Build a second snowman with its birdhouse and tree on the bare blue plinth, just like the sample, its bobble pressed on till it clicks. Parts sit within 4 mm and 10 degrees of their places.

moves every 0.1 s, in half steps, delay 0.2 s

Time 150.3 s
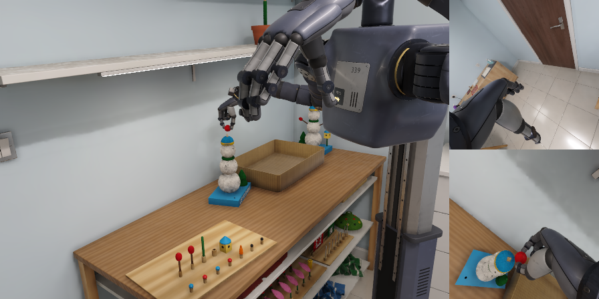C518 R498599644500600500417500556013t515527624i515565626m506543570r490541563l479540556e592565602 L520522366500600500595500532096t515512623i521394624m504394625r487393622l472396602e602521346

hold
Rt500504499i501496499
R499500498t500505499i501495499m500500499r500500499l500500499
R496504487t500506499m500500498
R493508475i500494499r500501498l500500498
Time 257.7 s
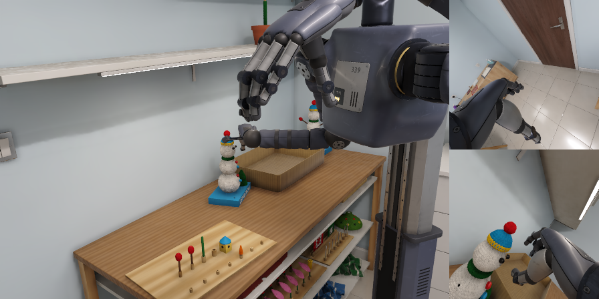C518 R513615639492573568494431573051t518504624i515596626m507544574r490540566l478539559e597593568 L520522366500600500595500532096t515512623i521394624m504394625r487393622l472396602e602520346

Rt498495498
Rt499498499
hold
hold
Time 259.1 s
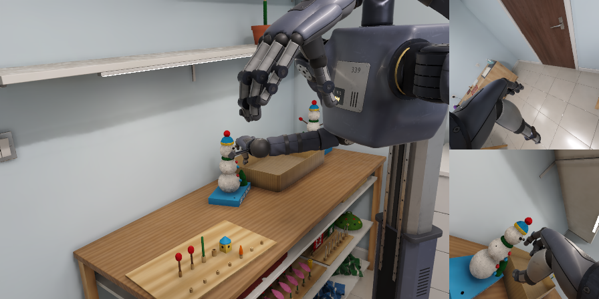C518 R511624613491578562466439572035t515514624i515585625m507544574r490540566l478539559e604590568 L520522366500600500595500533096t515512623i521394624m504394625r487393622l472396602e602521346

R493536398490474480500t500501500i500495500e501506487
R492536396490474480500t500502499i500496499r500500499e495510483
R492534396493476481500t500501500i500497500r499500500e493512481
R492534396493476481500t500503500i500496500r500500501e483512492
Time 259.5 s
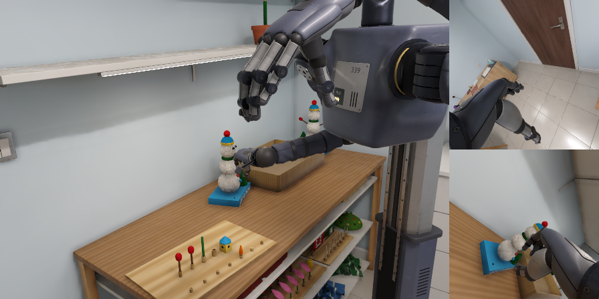C518 R510632590492583555445450567021t515522624i515572625m507544574r490540566l478539559e605590568 L520522366500600500595500532096t515512623i521394624m504394625r487393622l472396602e602521346

R492536396490474480500r500500501e475512501
R493536398490474480500t500502500i500498500r501500500e471514500
R493536398490474480500t501507499i501494499m500500498r500500498l501501499e472520487
R493536398492474479500t500501500i500499500m500500501r500500499l501500500e472522474
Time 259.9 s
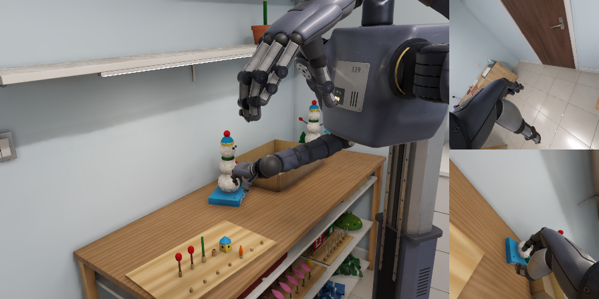C518 R508640567495587549427463557016t515525624i515568625m507544574r490540566l478539559e602592566 L520522366500600500595500533096t515512623i521394624m504394625r487393622l472396602e602520346

R492536396490474480500t500504499i500496499m499500500e464522477
R492534394491476482500t499498501i499502501m499500501r500500501l500500501e453520486
R493536398491476482500m500500501e453522480
R493536398490474480500e449522479
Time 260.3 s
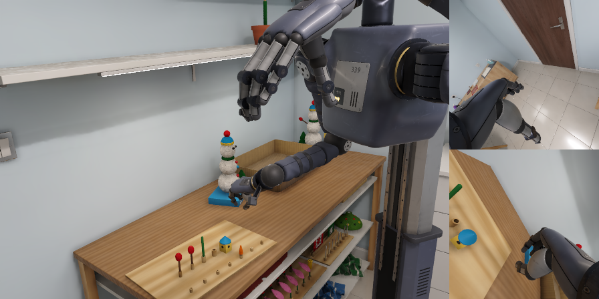C518 R507648545499590544413478544010t515529623i516565625m506543573r490540565l479539559e595597561 L520522366500600500595500532096t515512623i521394624m504394625r487393622l472396602e602520346

R492536396490474480500t500499500e442520477
R492534403493476481500e438518478
R494534425494482485500e446512484
R495532454495488489500e466506489
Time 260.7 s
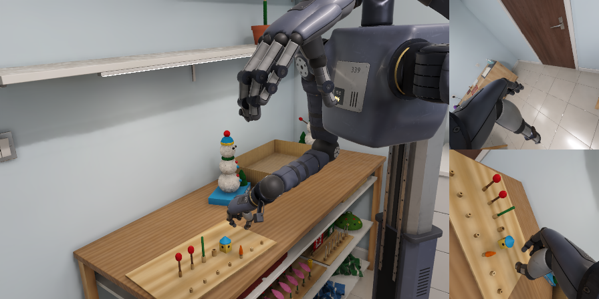C518 R505656522505592539404493527014t515527624i515567626m506543574r490540566l479539560e583602557 L520522366500600500595500532096t515512623i521394624m504394625r487393622l472396602e602521346

R499520480496494495500e486502495
hold
hold
R501500502
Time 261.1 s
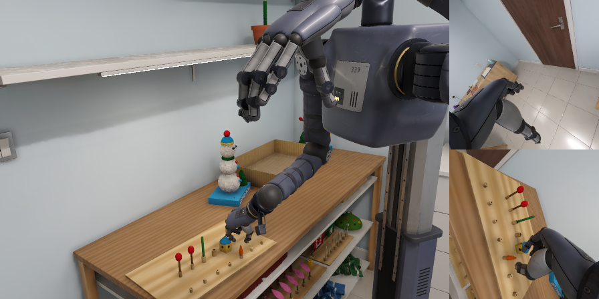C518 R505661513508592538402500520014t515526624i515567626m507543574r490540566l479539560e575603554 L520522366500600500595500533096t515512623i521394624m504394625r487393622l472396602e602520346

hold
hold
R500500500
hold
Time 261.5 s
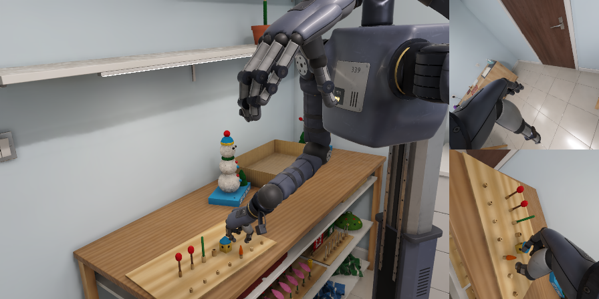C518 R505661513508593537402500520014t515526624i515567626m507543574r490540566l479539560e575603554 L520522366500600500595500533096t515512623i521394624m504394625r487393622l472396602e602520346

hold
R501522502
R501546504t500504500i500495500
R502552506t500505500i500494500
R502542506t500505500i501494500
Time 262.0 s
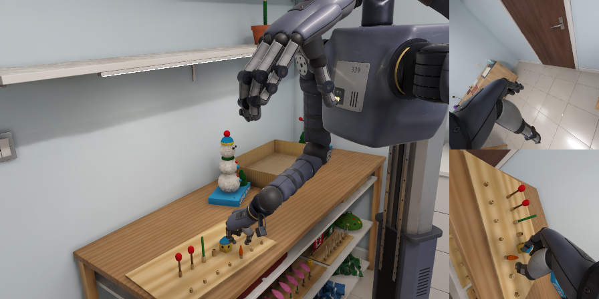C518 R505664514508593537402500520014t515527624i515567626m507543574r490540566l479539560e575603554 L520522366500600500595500532096t515512623i521394624m504394625r487393622l472396602e602520346

R501524504t500504500i501495500
R501508502t500504500
Rt500502499i500496499
Rt500508498i501490497m500500498r500500498l500500498
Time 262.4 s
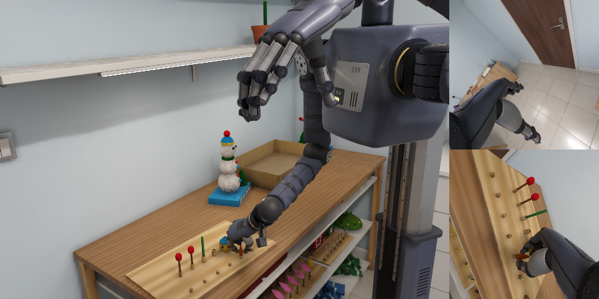C518 R505672515508593537402500520004t515533624i516560626m506543574r490540566l479539560e575604553 L520522366500600500595500532096t515512623i521394624m504394625r487393622l472396602e602520346

Rt501509497i502489496m500500497r500500497
Rt501511497i502489496m500500497r500500497l501500497
R500500500m500500497r500500497
Rt501510497i501491497m500500497r500500497l501501498
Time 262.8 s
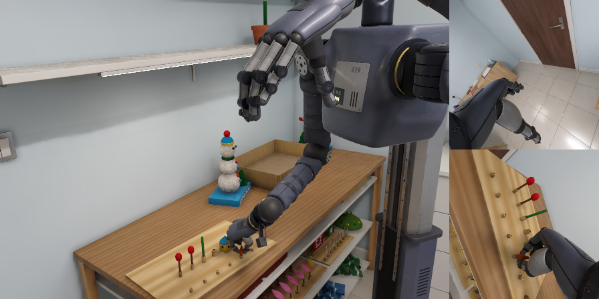C518 R505672515507593537402500520000t515535624i516556625m507544572r490540564l479539558e575604553 L520522366500600500595500532096t515512623i521394624m504394625r487393622l472396602e602520346

R500496500t501508497m500500497r500500497l500500498
R500480500t501508498i501492498m500500497r500500497l500500498
R502462508501500502500t501507498i501492498m500500497r500500497l500500498
R505458532503500510500m500500497l500501498
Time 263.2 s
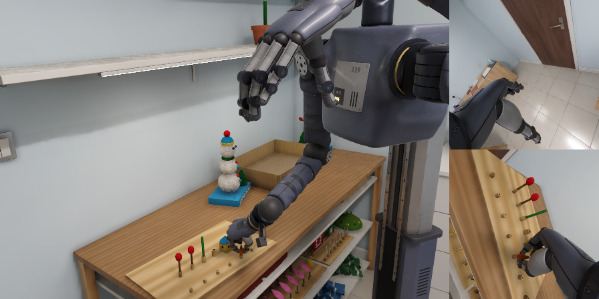C518 R505671515507593537402500520000t515535624i516557625m507544568r490540560l479540555e575604553 L520522366500600500595500532096t515512623i521394624m504394625r487393622l472396602e602520346

R508460560505502517500t501505499i501495498m500500497r499501498l500501498
R512464582507502525500t501503499i501496498m500501498r499502499l500501499e531470574
R514464596508502529500t501502499i501498499m500500501r500501501l500500501e534462584
R515464600509502531500i500498499m500500503r500500502l500500502e536454584
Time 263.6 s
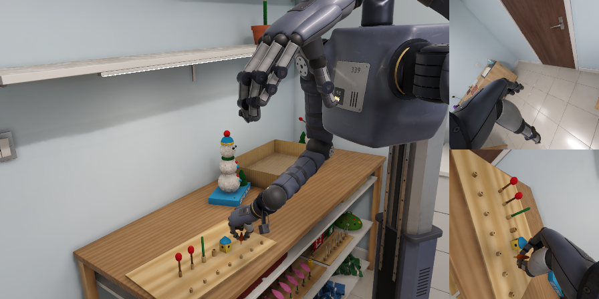C518 R506662523499592539403491520001t515534624i516557625m507544565r490541558l479541552e579601560 L520522366500600500595500532096t515512623i521394624m504394625r487393622l472396602e602521346

R513464600509502531500t501506499i501495499r500500502e533450576
R513466600509504531500t501509497i501491497m499500500r500501500e530448571
R513466600509504531500t501511497i501489496m500500498r500501498l500500498e526446565
R515466598509502531500t501508498i501491497m500500497l500501498e523444560
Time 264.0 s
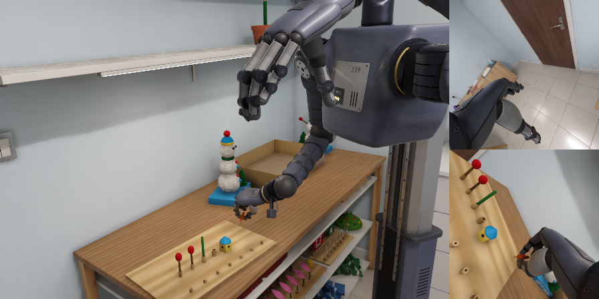C518 R508654545480587544408468520001t515535624i516557625m507544567r490541559l478541554e586592577 L520522366500600500595500532096t515512623i521394624m504394625r487393622l472396602e602520346

R515466600509502531500t501507498i501492497r500501498l500501498e517444555
R513466600509504531500i501493498m500501498
R513466600509504531500t501506498i501494498
R513466598510504530500i501495498
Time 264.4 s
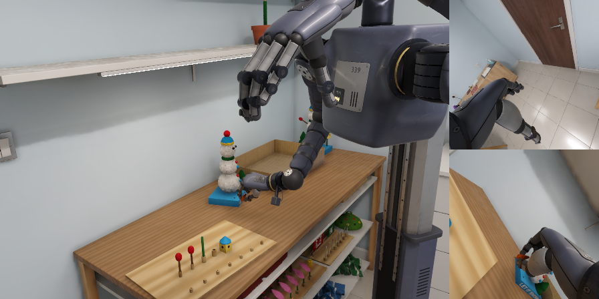C518 R511646567461578549418447520000t515535624i516556625m507544564r490543557l478542552e591580591 L520522366500600500595500533096t515512623i521394624m504394625r487393622l472396602e602521346

R513466598510504530500t501505499m500499501
R513466598509504531500r500500501l501499501e500460529
R513466600509502531500t501507498i501493498
R511466601509504531500t501508498m500500499r499500500l501500500
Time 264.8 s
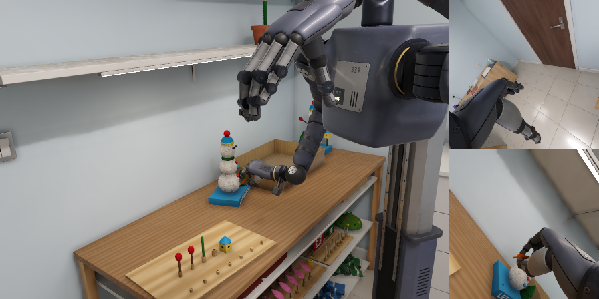C518 R513638588447564555432428518001t515535624i516557625m507545564r490543557l478542552e594569599 L520522366500600500595500532096t515512623i521394624m504394625r487393622l472396602e602521346

R513466598509504531500m500501499r499500499l500501499
R513466598509504531500t501507498
R513468598509504531500t501506498
R510468597509506531500t501504499i501494499m500500501
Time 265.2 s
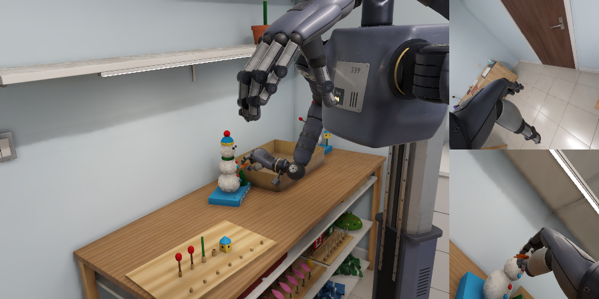C518 R515630610435547559451414514001t515535624i516557625m507545564r490543557l478542552e594563603 L520522366500600500595500532096t515512623i521394624m504394625r487393622l472396602e602521346

R508470589510506528500i500495499r500500501l501499501
R494482568507504519500t500503499i500496498m500499502r500499502l501499502
R483494542503504512500t500503499i500497498m500499503r500499502
R485500521t500502499i500498499m500499503r500499502l500499502
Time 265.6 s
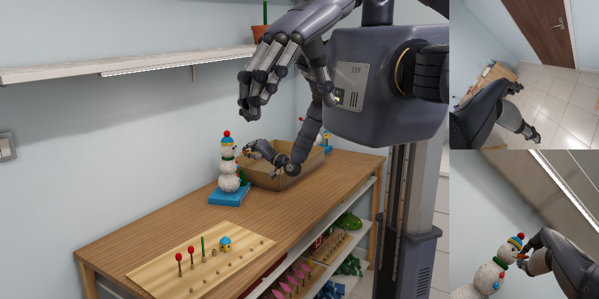C518 R516623630428528564471405509001t515535624i516557626m507545564r490542557l478541552e593562603 L520522366500600500595500532096t515512623i521394624m504394625r487393622l472396602e602521346

Rt501504499i501497499m500500503r500499502l500499502
Rt501508498i501492498m500500501r500500501l500500501
Rt501510497i501490497m500500498r500501498l501501498
Rm500500497
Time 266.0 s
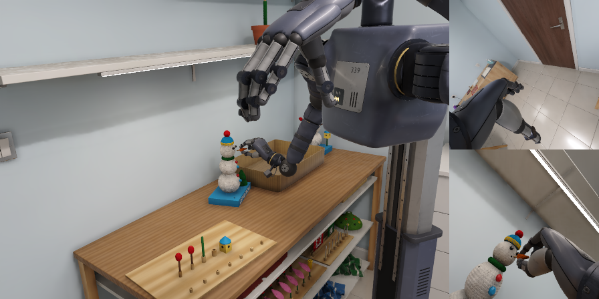C518 R514623634428525565474404509001t515535624i516557625m507544568r490541560l478540555e591565603 L520522366500600500595500532096t515512623i521394624m504394625r487393622l472396602e602521346

Rt501508498i502492497m500500497r500501497
Rt501506498i501493498m500500497l500501498
Ri501494498m500501498l500500499
Rt501505499i501495499m500501500
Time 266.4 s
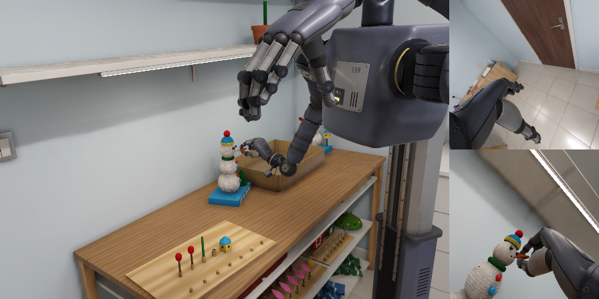C518 R514623634428526565474404509000t515535624i516556625m507544565r490542557l479541552e591565603 L520522366500600500595500532096t515512623i521394624m504394625r487393622l472396602e602521346

Ri501496499m500500501r500500501l500500501
Rt500504499m500499502l501500502
R496500501501498502500t500503499i500496498m500499502r500499502l501499502
R492500502t501502500i500497499m500500503r500499503l501499502
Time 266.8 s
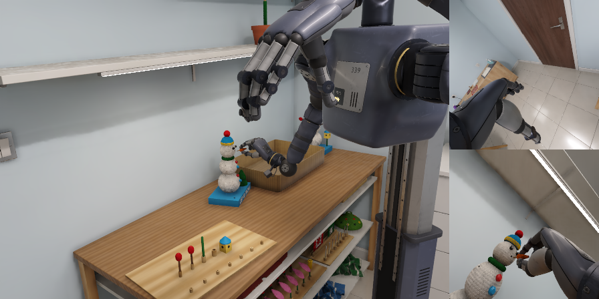C518 R514623634428526565474404509001t515535624i517557626m507545565r490542557l478541552e591565603 L520522366500600500595500532096t515512623i521394624m504394625r487393622l472396602e602521346

R490500503t501502500i500498500m500500503r500499503l500499502
R490502503t501504499i500497499
R490502503t500503499
R492502502t500502499i500498499m499500501
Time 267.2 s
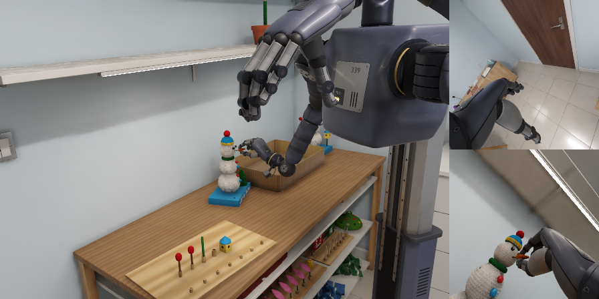C518 R512623634427525564475404509002t516534625i516557626m507544568r490541561l479540555e590565603 L520522366500600500595500532096t515512623i521394624m504394625r487393622l472396602e602521346

Rr500500501l501500501
R498500501t500503499m500500501
Rt500505499i500496499
Rt501506499i501495499m500500499r500500499l500500499
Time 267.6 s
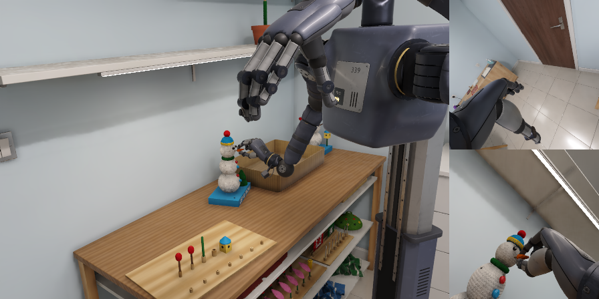C518 R511623635428525564475404509002t515534624i516557625m506544569r490541562l479540556e589566602 L520522366500600500595500532096t515512623i521394624m504394625r487393622l472396602e602521346

R498500501i501494498m500500498r500500498
R493502504t501504499m500500498l500501498
R487504506t500503499i500497499m500500499l500500499
R488504503t500501500i500499500m500500501r500500501l500500501
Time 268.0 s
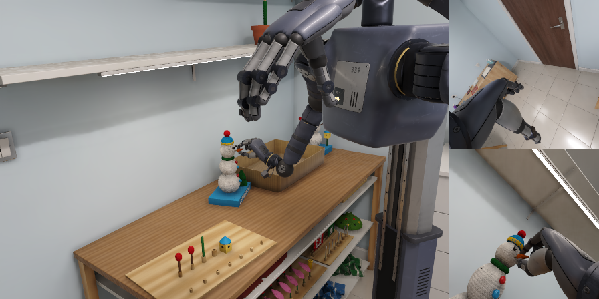C518 R511623635428525564475404509001t516535624i516557625m506544568r490541561l479540555e589566602 L520522366500600500595500532096t515512623i521394624m504394625r487393622l472396602e602521346

R494502502t500500499i500501501
Rt500498500i500502500
R500500500t500497500i500503500
Rt500496500i499505499
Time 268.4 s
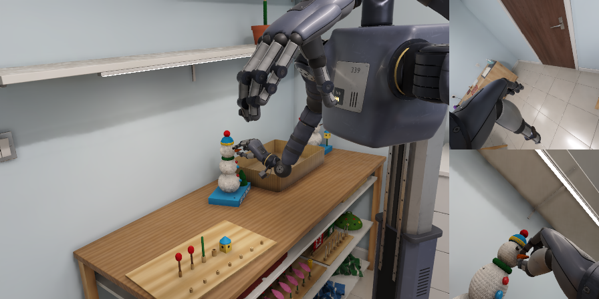C518 R509624635428525564475404508003t515534624i516558626m506544569r490541561l478540556e588567602 L520522366500600500595500532096t515512623i521394624m504394625r487393622l472396602e602521346

Rt500496500i499506500m500500502r500500502l500500501
Rt500498500m500499503r500499503l501499503
Rm500499504r500499503
Ri500501500m500500502r500500502
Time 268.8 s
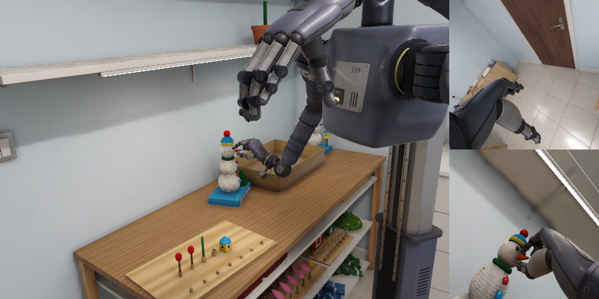C518 R509624635428525564475404509010t515529624i515563626m507544570r490541562l478540556e588567602 L520522366500600500595500532096t515512623i521394624m504394625r487393622l472396602e602521346

R503498497m500500502r500500502l500500501
R523492485l500500501e510486506
R541486470t500499500
R538490450502496493500
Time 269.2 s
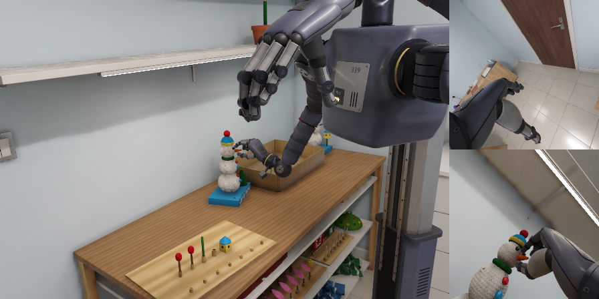C518 R509624635428525564475404509010t515529624i515565626m507543574r490540566l479539559e588567602 L520522366500600500595500533096t515512623i521394624m504394625r487393622l472396602e602521346

R518498431504492484500
R491508415506488478500
R472516406507484471500
R465520402508482469500
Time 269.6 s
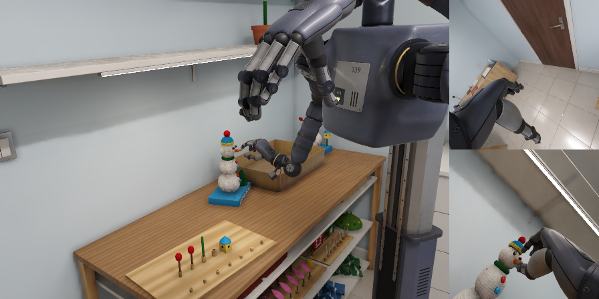C518 R516623623427530562467406506011t515528624i515565626m507543574r490540566l479539559e592562604 L520522366500600500595500532096t515512623i521394624m504394625r487393622l472396602e602521346

R464520400508482469500
R464520400508482469500
R464520400508482469500
R464520400508482469500e471510502
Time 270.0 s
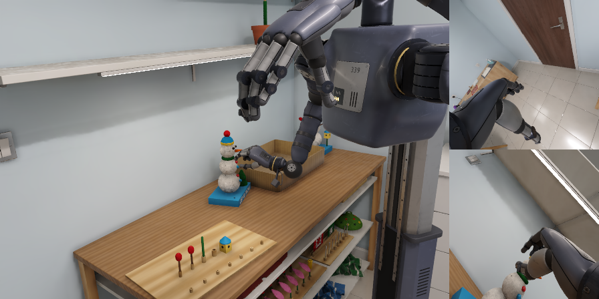C518 R508627601429543556446416495011t515528624i515565626m507543574r490540566l479539559e590561605 L520522366500600500595500533096t515512623i521394624m504394625r487393622l472396602e602521346

R462520399507482467500
R462520399507482467500
R464520400508484469500
R464518400508484469500
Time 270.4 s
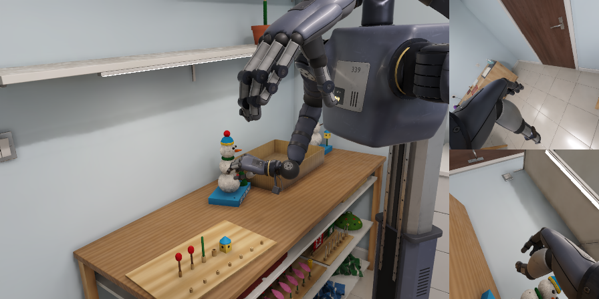C518 R500632579434556550429432483011t515528624i515565626m507543574r490540566l479539559e585564605 L520522366500600500595500532096t515512623i521394624m504394625r487393622l472396602e602520346

R464518398508482469500
R464518398508482469500e462542475
R462520400507482467500e454546469
R462520400506484467500e452550461
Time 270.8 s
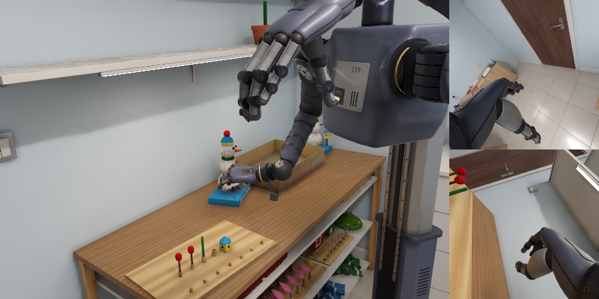C518 R493637557442567547418451470011t515528624i515565626m507543574r490540566l479539559e580572600 L520522366500600500595500533096t515512623i521394624m504394625r487393622l472396602e602520346

R464520398506484469500e447554452
R464520398508482469500
R462520400508482469500
R462520400508484469500
